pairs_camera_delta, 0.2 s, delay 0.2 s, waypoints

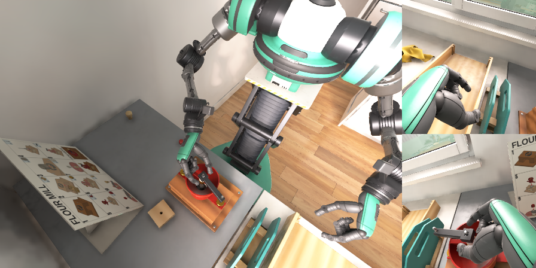R 5 129 607, 50 85 16, -76 53 -39, 24, tips 16 20 124, 15 74 126, 6 44 71, -10 41 62, -22 40 55. L 329 241 527, -74 36 56, 2 -82 57, 24, tips 15 -20 124, 15 -74 125, 6 -43 74, -10 -40 66, -22 -39 60. Base. Camera 775, 5 -57 -82

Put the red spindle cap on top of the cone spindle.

R: position x=-2 y=-12 z=-10 grip=+1 thumb thumb_x=+0 thumb_y=+0 thumb_z=+0 index index_x=+0 index_y=+0 index_z=+0 middle middle_x=+0 middle_y=+0 middle_z=+2 ring ring_x=+0 ring_y=-1 ring_z=+4 little little_x=+0 little_y=+0 little_z=+3 | L: position x=-1 y=+0 z=+0 rotation rx=+0.0 ry=+0.4 rz=+0.3 grip=+1 thumb thumb_x=+0 thumb_y=+0 thumb_z=+0 index index_x=+0 index_y=+0 index_z=+0 middle middle_x=+0 middle_y=+0 middle_z=-1 ring ring_x=+0 ring_y=+1 ring_z=+0 little little_x=+0 little_y=+0 little_z=+0 | base forward=+0 left=+0 turn_left=+0.0
